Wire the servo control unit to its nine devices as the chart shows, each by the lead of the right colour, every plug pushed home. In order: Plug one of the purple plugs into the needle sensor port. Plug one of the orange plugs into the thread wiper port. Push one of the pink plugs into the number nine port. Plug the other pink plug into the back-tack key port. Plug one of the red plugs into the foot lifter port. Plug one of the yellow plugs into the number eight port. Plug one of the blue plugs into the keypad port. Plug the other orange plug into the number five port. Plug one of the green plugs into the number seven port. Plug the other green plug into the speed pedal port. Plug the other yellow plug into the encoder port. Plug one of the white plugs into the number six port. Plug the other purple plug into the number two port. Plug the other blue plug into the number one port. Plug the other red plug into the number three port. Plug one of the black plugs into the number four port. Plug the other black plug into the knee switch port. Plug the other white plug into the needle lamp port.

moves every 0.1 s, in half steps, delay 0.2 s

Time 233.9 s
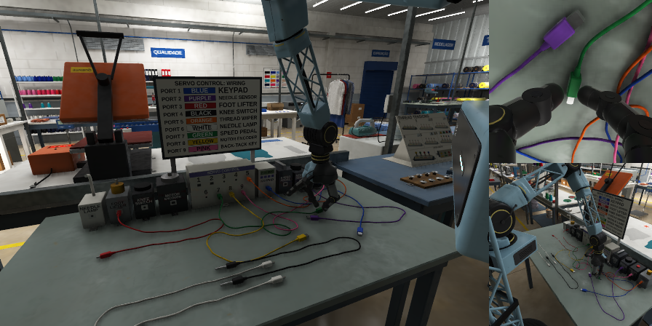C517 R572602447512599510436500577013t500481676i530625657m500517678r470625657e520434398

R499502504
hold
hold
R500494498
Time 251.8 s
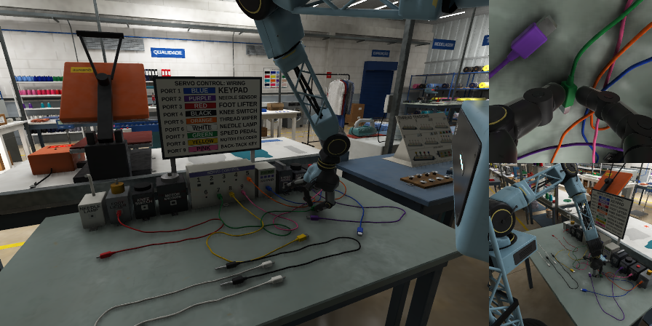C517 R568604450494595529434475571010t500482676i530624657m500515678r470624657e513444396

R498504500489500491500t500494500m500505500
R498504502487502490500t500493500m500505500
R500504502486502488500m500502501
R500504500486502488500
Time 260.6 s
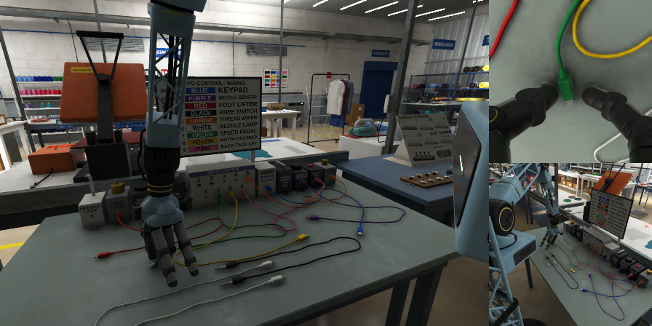C517 R443605380490599488574499432024t500475675i530622660m500522678r470623658e489431357

R500492500500492500500r500501499
R500484500500482500500
R498478502502474500500e501486488
R499478504502470500500e496490480
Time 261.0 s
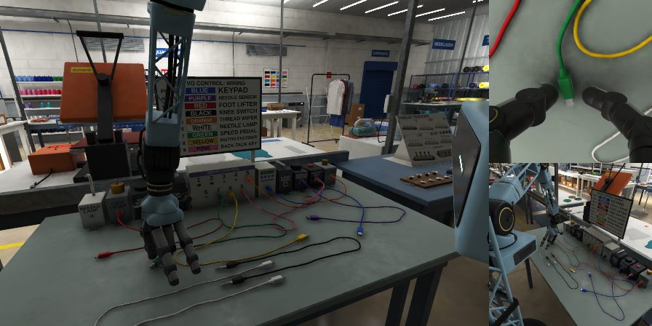C517 R443604380490599487576499435024t500475675i530624657m500522678r470624657e489431357

R493484507500468500500e494498487
R492494513500468500500e491508489
R490498517500472500500e488514487
R490500513500478500500e491514493
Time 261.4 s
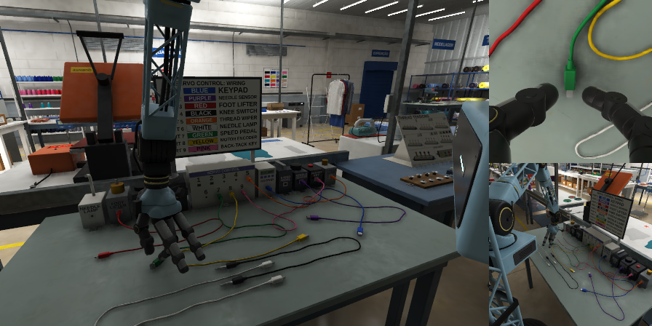C517 R442600381493599486588500453024t500475675i530624657m500523678r470624657e489429354

R491500509e496508499
R499500504500496500500e498502500
R500500502
hold
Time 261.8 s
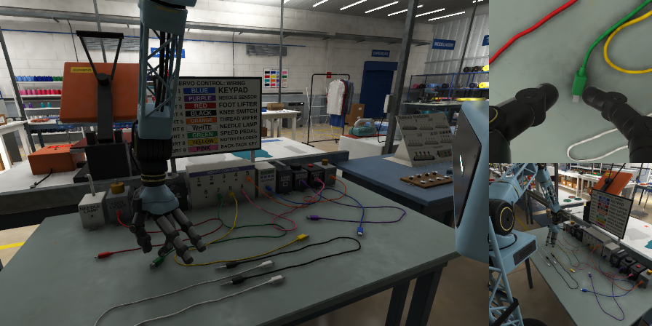C517 R441600384495599485594500465024t500475675i530624657m500523678r470624657e487432353

Rt500501500m500499500
Rt500504500m500496500
hold
Rt500504500m500496500
Rt500504500m500496500
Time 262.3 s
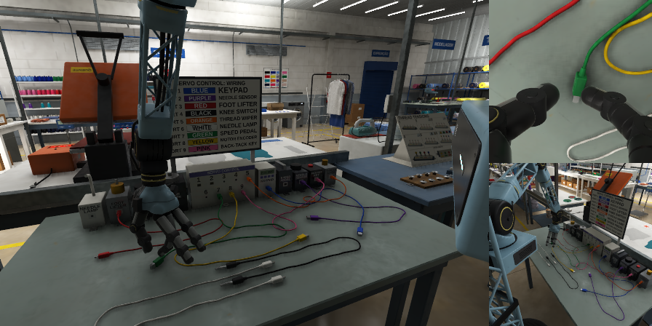C517 R441600384495599485594500465019t500478675i530624657m500520678r470624657e487432353

Rt500504501m500496501
Rm500496500
Rt500504500m500495500
Rt500505500m500495500
Rt500505500m500495500
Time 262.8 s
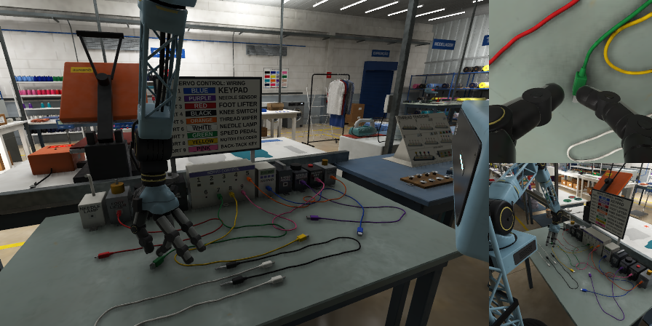C517 R441600384495599485594500465011t500482676i530624657m500516678r470624657e487432353

Rt500505500m500495500
Rt500505500m500495500
Rt500502499m500498499
Rt500506498i500497503m500491496r500497503
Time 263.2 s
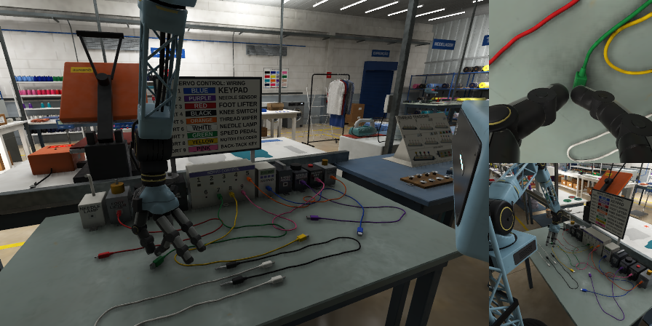C517 R441600384495599485594500465000t500488676i530624657m500509678r470624657e487432353

Rt500507497i500493506m500489495r500493506
Rt500504499i500493506m500495498r500493506
Rt500503499i500492506r500492506
Ri500493505r500493505
R500504500t500503499i500494504r500494504
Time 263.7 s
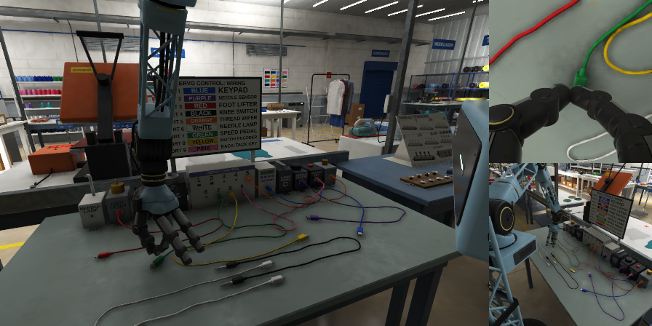C517 R441600384495599485594500465000t500489676i530618662m500508678r470618662e487432353

R500510500i500495503r500495503
R502512500t500502499m500496499
R502510502
R500506502500500502500
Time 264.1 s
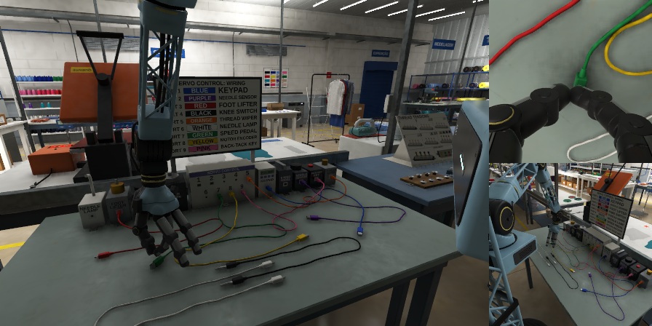C517 R441602384495599485594500465000t500489676i530611667m500508678r470611667e486433353

R500504500
hold
Rm500498499
Rt500502498
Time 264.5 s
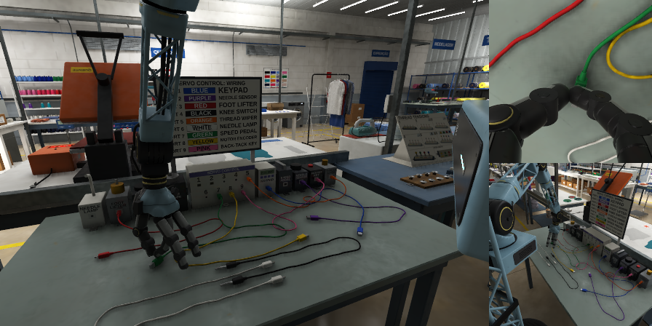C517 R441602384494599485594501465000t500488676i530610668m500507678r470610668e487433354

R504504498
R506502497m500498499
R508502497t500502499
R506502497
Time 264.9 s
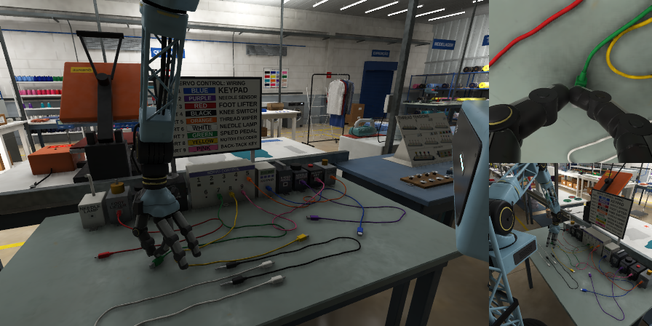C517 R441602384494599485594501465000t500487675i530610668m500507677r470610668e487433354

R506502497
R506502497502500498500t500502499m500499500
R506504497
R505504495
